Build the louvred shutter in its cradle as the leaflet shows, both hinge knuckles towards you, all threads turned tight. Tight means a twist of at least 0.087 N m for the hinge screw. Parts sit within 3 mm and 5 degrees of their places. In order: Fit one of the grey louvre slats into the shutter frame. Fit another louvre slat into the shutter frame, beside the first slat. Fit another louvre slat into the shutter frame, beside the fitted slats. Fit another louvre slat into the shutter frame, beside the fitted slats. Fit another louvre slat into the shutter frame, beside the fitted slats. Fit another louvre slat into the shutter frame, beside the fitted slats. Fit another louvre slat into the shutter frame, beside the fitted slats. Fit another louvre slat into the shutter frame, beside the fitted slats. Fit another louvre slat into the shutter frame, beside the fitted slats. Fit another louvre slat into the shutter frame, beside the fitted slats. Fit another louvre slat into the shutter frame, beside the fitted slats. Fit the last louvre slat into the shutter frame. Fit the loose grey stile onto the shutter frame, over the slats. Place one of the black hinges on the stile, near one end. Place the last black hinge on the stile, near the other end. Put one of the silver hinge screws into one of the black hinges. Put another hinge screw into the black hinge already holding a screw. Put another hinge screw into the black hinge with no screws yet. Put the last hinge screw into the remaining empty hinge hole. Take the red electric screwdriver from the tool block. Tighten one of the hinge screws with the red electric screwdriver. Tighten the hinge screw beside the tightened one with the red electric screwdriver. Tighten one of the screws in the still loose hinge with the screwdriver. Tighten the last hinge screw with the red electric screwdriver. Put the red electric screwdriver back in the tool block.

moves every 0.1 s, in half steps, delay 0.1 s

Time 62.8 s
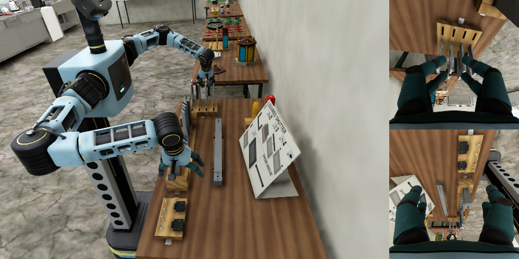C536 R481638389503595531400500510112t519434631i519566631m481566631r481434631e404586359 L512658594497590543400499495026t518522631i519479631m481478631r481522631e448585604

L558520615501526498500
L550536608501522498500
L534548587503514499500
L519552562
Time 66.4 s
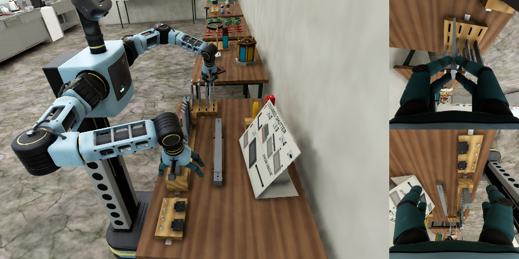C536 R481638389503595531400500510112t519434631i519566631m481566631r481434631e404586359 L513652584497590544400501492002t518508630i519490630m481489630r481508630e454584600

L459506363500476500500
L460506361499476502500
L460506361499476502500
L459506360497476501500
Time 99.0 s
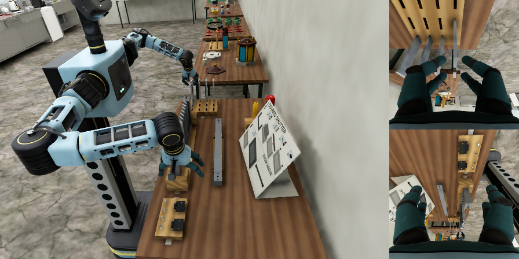C536 R481638389503595531400500510112t519434631i519566631m481566631r481434631e404586359 L485668620504590544400500509027t519522631i519478631m481478631r481522631e414590614

hold
L497500501
L498500499
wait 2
L498514499t500494500i500506500m500505500r500495500
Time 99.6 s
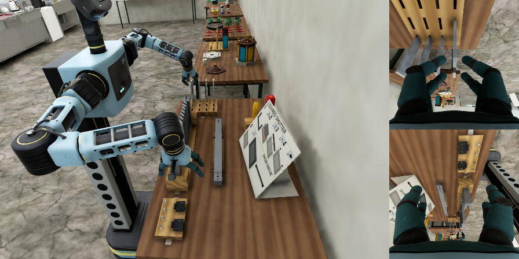C536 R481638389503595531400500510112t519434631i519566631m481566631r481434631e404586359 L484668620504590544400500509027t519522631i519478631m481478631r481522631e414590614

L499530502
L499536502t500494500i500506500m500505500r500495500
L497532501t500494500i500506500m500505500r500495500
L497520501t500494500i500506500m500505500r500495500
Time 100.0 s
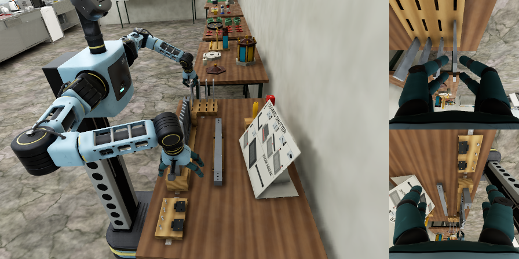C536 R481638389503595531400500510112t519434631i519566631m481566631r481434631e404586359 L485673620504590544400500509015t519515631i519484631m481483631r481517631e416590614

L497512501t500494500i500506500m500505500r500495500
Lt500494500i500506500m500505500r500495500
L498496499t500498500i500501500m500505500r500495500
L498470499t500500499m500505500r500495500
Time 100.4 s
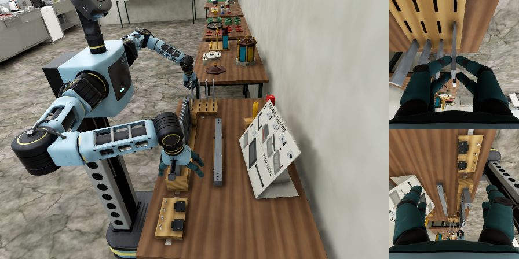C536 R481638389503595531400500510112t519434631i519566631m481566631r481434631e404586359 L485675620504590544400500509004t519510632i519489632m481488631r481511631e417590614

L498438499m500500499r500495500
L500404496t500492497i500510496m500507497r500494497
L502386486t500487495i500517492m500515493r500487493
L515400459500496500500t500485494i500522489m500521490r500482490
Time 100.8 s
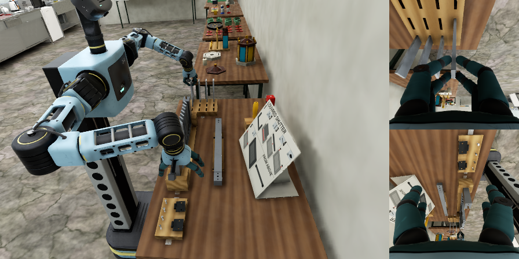C536 R482638389503595531400500510112t519434631i519566631m481566631r481434631e404586359 L485667620504590544400500509004t519510631i519489632m481488631r481509632e413589614

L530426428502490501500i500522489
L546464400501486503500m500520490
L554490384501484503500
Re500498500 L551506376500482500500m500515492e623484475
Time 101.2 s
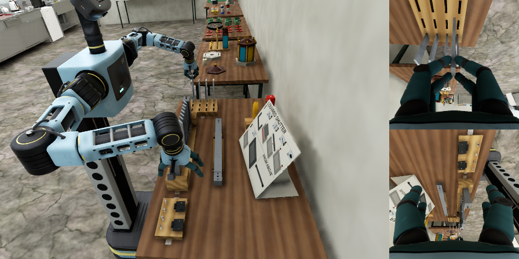C536 R481638389503595531400500510112t519434631i519566631m481566631r481434631e404586359 L489653610502590544400500505002t519508631i519489632m481493630r481505629e418588614

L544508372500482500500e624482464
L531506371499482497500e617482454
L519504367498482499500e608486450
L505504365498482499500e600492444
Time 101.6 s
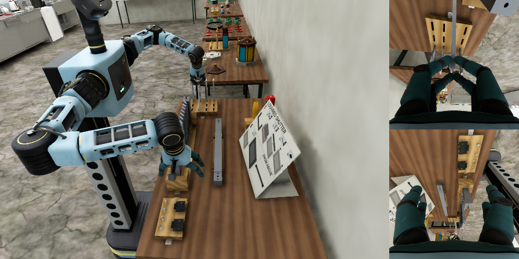C536 R482638389503595531400500510112t519434631i519566631m481566631r481434631e404586359 L497654588497589545400500494002t519507631i519489632m481494629r481505629e439586609

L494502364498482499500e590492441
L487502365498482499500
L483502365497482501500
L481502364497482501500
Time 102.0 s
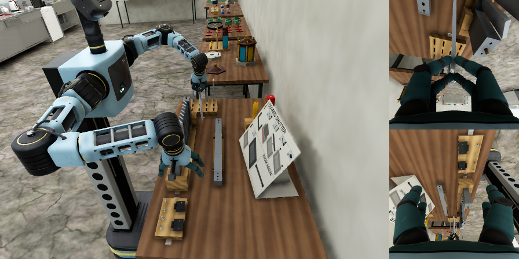C536 R481638389503595531400500510112t519434631i519566631m481566631r481434631e404586359 L497655562493589545402501482002t519507631i519489632m481494629r481505629e459584596

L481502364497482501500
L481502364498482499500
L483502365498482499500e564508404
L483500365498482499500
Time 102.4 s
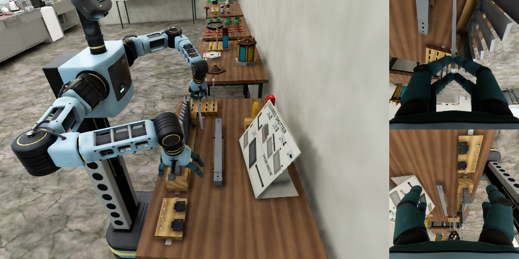C536 R481638389503595531400500510112t519434631i519566631m481566631r481434631e404586359 L495655542488589544404500473002t519507631i519489632m481494629r481505629e469586584

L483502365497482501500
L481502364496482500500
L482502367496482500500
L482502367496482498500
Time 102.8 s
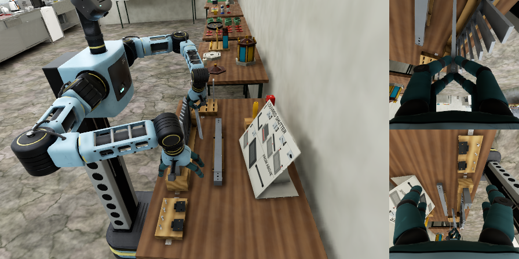C536 R481638389503595531400500510112t519434631i519566631m481566631r481434631e404586359 L492655518484589542407501463002t519507631i519489632m481494629r481505629e478588566

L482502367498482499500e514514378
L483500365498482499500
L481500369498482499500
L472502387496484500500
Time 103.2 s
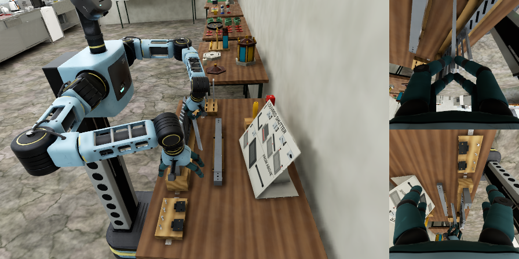C536 R481638389503595531400500510112t519434631i519566631m481566631r481434631e404585359 L489655495480589540412501453002t519507631i519489632m481494629r481505629e481591546

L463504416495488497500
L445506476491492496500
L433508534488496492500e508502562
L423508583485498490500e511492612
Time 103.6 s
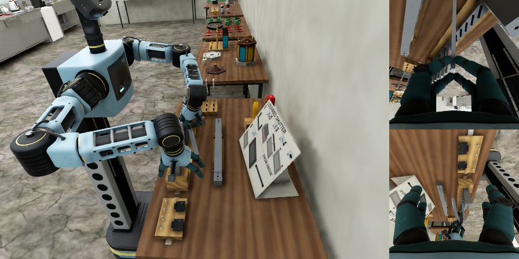C536 R481639389503595531400500510112t519434631i519566631m481566631r481434631e404585359 L483656479477590537416501446002t519507631i519489632m481494629r481505629e479593533

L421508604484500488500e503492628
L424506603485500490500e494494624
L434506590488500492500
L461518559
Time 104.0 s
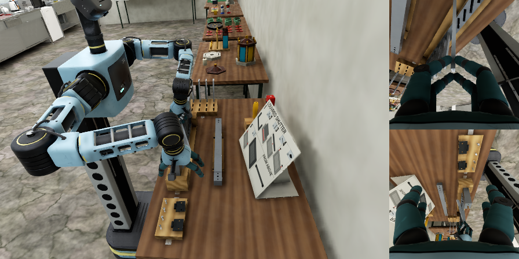C536 R481638389503595531400500510112t519434631i519566631m481566631r481434631e404586359 L471658493484594529416502446002t519507631i519489632m481494629r481505629e480592553

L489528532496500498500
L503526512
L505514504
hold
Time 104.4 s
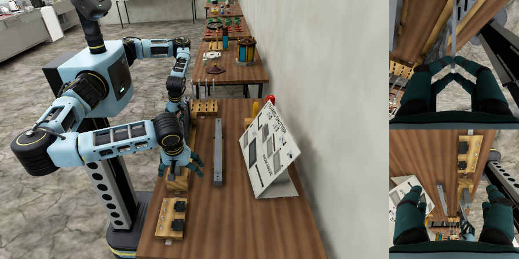C536 R481638389503595531400500510112t519434631i519566631m481566631r481434631e404586359 L466661501486596526416502446002t519507631i519489632m481494629r481505629e479593561

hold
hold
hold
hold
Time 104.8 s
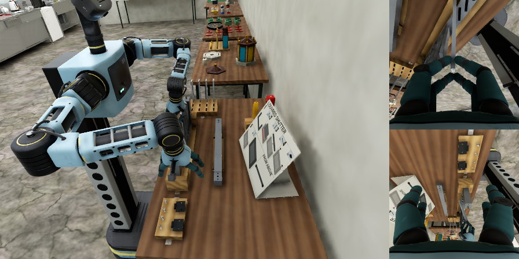C536 R481638389503595531400500510112t519434631i519566631m481566631r481434631e404586359 L467662501486596526416502446002t519507631i519489632m481494629r481505629e479594561

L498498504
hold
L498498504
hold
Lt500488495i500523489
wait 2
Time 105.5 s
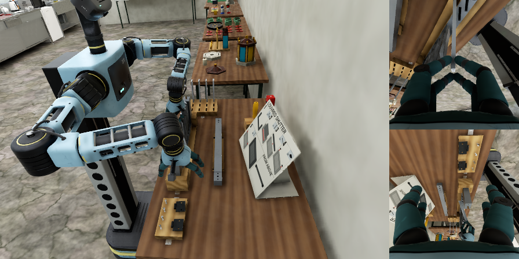C536 R481638389503595531400500510112t519434631i519566631m481566631r481434631e404586359 L467662501486596526416502446002t519508631i519489632m481494629r481505629e479594562

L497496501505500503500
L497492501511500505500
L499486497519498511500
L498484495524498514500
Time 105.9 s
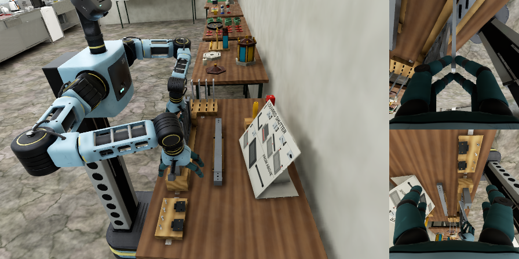C536 R481638389503595531400500510112t519434631i519566631m481566631r481434631e404586359 L467661501484594529416502446002t519508631i519490632m481494629r481505629e479594560

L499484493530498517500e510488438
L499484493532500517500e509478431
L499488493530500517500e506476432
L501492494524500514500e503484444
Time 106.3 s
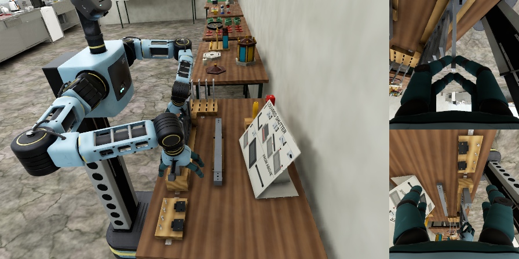C536 R481638389503595531400500510112t519434631i519566631m481566631r481434631e404586359 L467658500474586545416503446002t519508631i519490632m481494629r481505629e481592551

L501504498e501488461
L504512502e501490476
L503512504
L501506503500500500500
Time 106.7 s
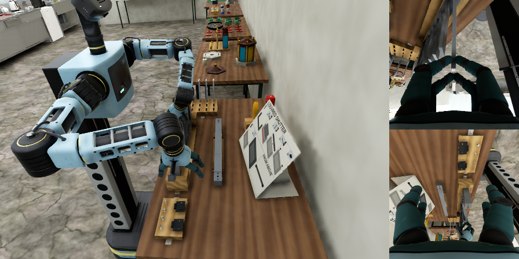C536 R481638389503595531400500510112t519434631i519566631m481566631r481434631e404587359 L467659499470580552416504446002t519508631i519490632m481494629r481505629e481589543

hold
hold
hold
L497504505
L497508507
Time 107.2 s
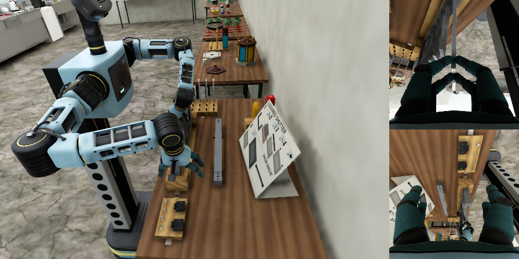C536 R481638389503595531400500510112t519434631i519566631m481566631r481434631e404587359 L467660499470580552416504446002t519508631i519490632m481494629r481505629e481589542

L497512507
L497510505
L498508504
hold
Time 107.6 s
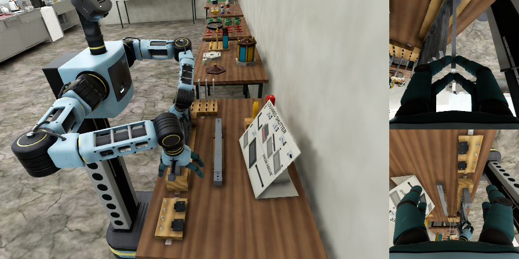C536 R481638389503595531400500510112t519434631i519566631m481566631r481434631e404587359 L467662500470580552416504446002t519508631i519490632m481494629r481505629e481590543

L497500501
hold
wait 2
L498502504
L496504503
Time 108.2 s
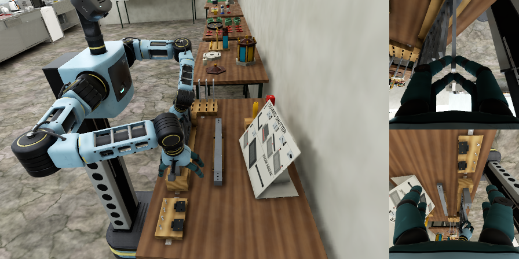C536 R481638389503595531400500510112t519434631i519566631m481566631r481434631e404587359 L467662500470580552416504446002t519508631i519490632m481494629r481505629e481590543

L496506503
hold
L498506504
L497506505
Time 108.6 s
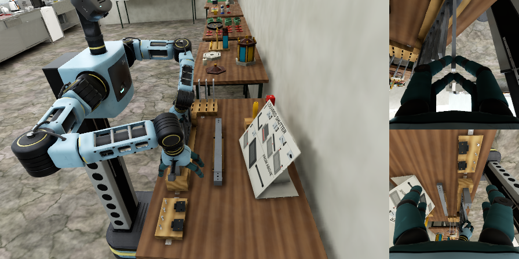C536 R481638389503595531400500510112t519434631i519566631m481566631r481434631e404587359 L467663500470580552416504446002t519508631i519490632m481494629r481505629e481591543

hold
hold
hold
L496502505
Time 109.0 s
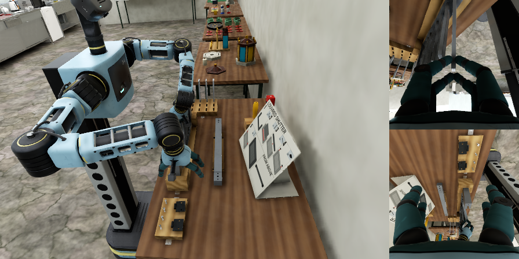C536 R481638389503595531400500510112t519434631i519566631m481566631r481434631e404587359 L467664500470580552416504446002t519508631i519490632m481494629r481505629e481591543

L495502506
L499504502503500504500
L505506494506500505500
L513508482511500510500
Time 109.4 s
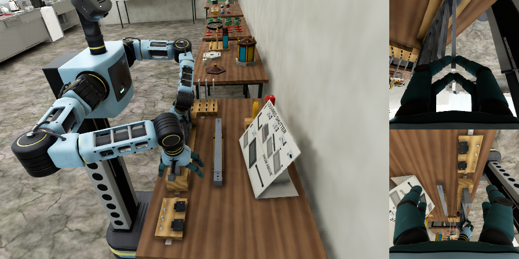C536 R481638389503595531400500510112t519434631i519566631m481566631r481434631e404587359 L467664500469579553416503446002t519508631i519490632m481494629r481505629e481592542

L518508476514500511500
L519508474514500511500e489518439
L518510476513500511500e487512438
L511506486
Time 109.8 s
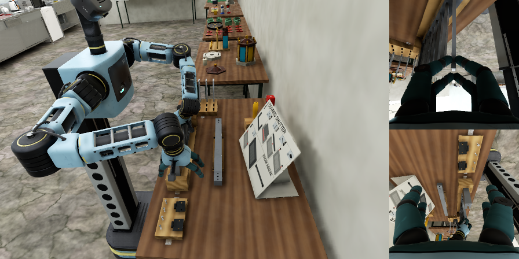C536 R481638389503595531400500510112t519434631i519566631m481566631r481434631e404586359 L470665496464572559416502446002t519508631i519490632m481494629r481505629e480595535

hold
hold
hold
L499500502
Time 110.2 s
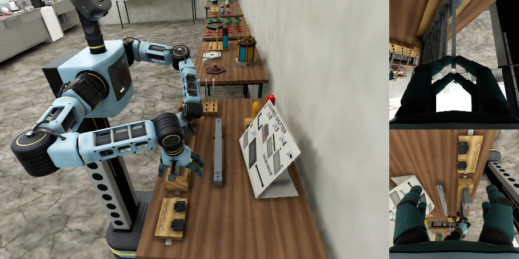C536 R481638389503595531400500510112t519434631i519566631m481566631r481434631e404586359 L471666495462570561416502446002t519508631i519490632m481494629r481505629e479595530

hold
Li500523487
Lt500490496i500517492m500511495r500490495
L498502499t500497499i500506498m500504499r500496499
L500504496502500501500t500501500i500499500m500499500r500501500
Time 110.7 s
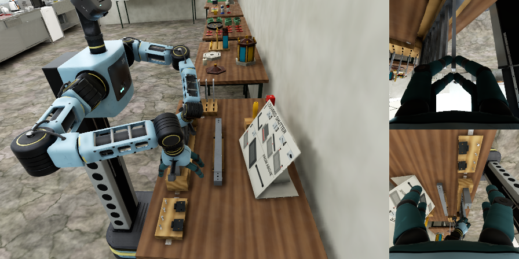C536 R481638389503595531400500510112t519434631i519566631m481566631r481434631e404586359 L471666495463570561416502446002t519508632i519490632m481494629r481505629e479595530

L500506496t500503500i500497500m500497500r500503500
L499500497t500505499i500495499m500495499r500505499
L500474504t500514499i500488499m500488501r500513501e503468499
L503446517t500511499i500491499r500513501e508444515
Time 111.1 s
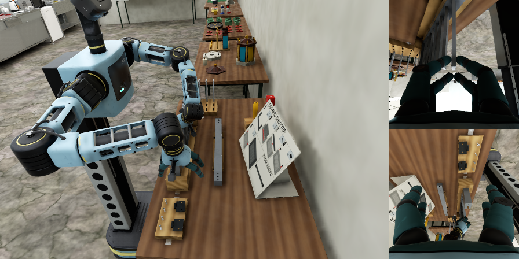C536 R481638389503595531400500510112t519434631i519566631m481566631r481434631e404586359 L472667494462569561416502446008t519512632i519487632m481491630r481508629e478596528

L516438550496504498500t500507500m500491501
L527450582494510499500t500501500r500505501
L539472612492516498500
L546488626492518498500
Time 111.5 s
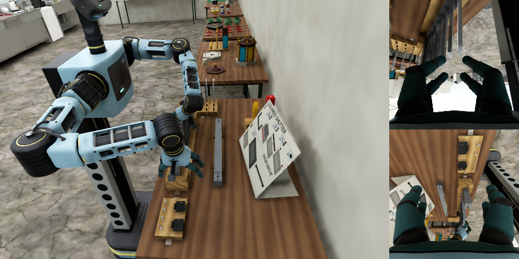C536 R481639389503595531400500510112t519434631i519566631m481566631r481434631e404586359 L474659500464571561415502448028t519522631i519478631m481480631r481520631e480587535

L547496633492518498500m500499500r500501500e496468609
L547500633492518498500i500501500e488470608
L547500633492520498500e480470606
L549500634492520498500e473478607
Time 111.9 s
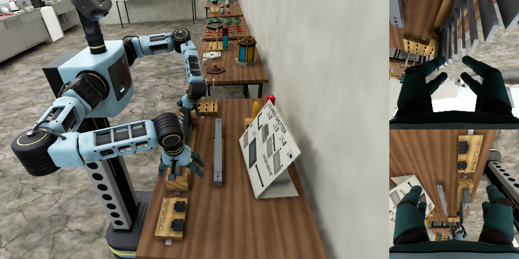C536 R481638389503595531400500510112t519434631i519566631m481566631r481434631e404586359 L483657524472575560409500458027t519522631i519478631m481479631r481521631e479580559

L548500636492520498500e464484607
L548502636492520498500e458494606
L548502636490520497500e449492602
L549502637490520497500
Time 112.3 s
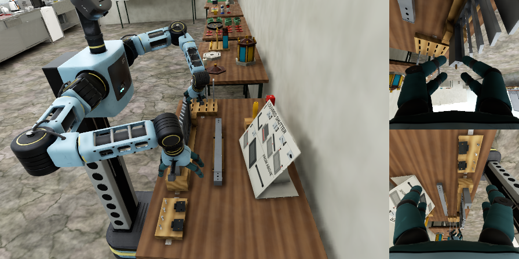C536 R481639389503595531400500510112t519434631i519566631m481566631r481434631e404586359 L491657544479578558405498467027t519522631i519479631m481478631r481522631e475578573

L548502636490520497500
L549500634492520498500
L548500636492520498500e433520579
L549502637493520497500e436526569
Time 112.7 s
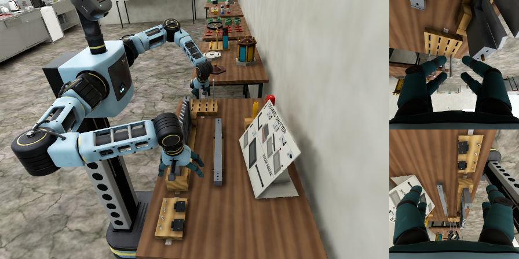C536 R481638389503595531400500510112t519434631i519566631m481566631r481434631e404586359 L499658566486582555402497478027t519522631i519479631m481478631r481522631e465577589

L547502638493520497500e434534564
L547502638493520497500
L547502638493520497500
L548500636493520497500
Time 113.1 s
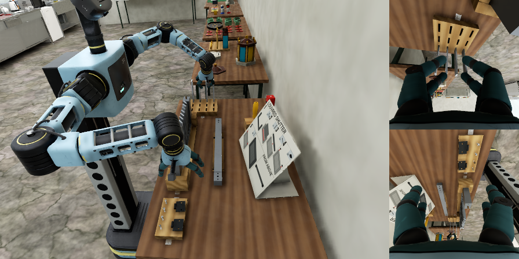C536 R481638389503595531400500510112t519434631i519566631m481566631r481434631e404586359 L508658589493585551401498490027t519522631i519479631m481478631r481522631e453582600

L548500636493520497500
L548502636493520497500
L544518634493520497500
L539532627495518497500
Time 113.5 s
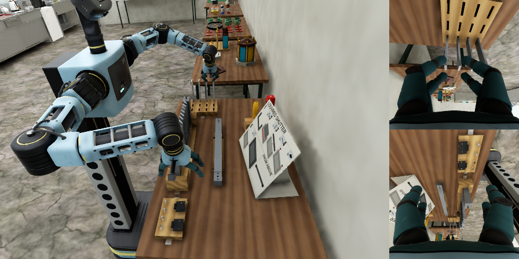C536 R481638389503595531400500510112t519434631i519566631m481566631r481434631e404586359 L517659611499588547400499501027t519522631i519479631m481478631r481522631e448584604

L528548604496512498500
L517552575e528518483
L507540541
hold
